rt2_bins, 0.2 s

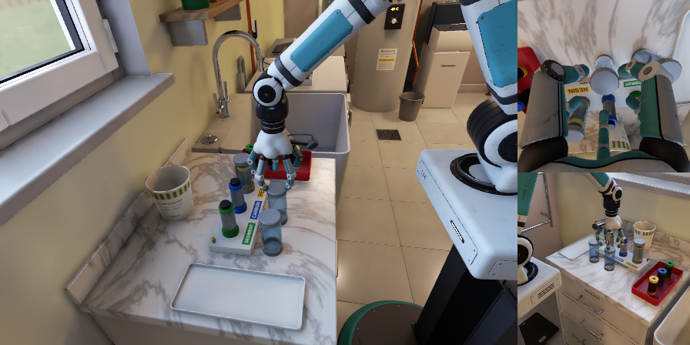R 531 -86 162, 0 0 -100, 93 36 0, 80, tips 0 -48 147, 45 -15 147, 28 38 146, -28 39 146, -45 -14 147. Base. Camera 479 557 650, 12 -80 -59, -99 -9 -8

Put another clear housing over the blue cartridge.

0 129 128 121 128 128 128 137 128 131 128 124 130 128 126 127 128 130 125 128 131 129 128 128 128 128
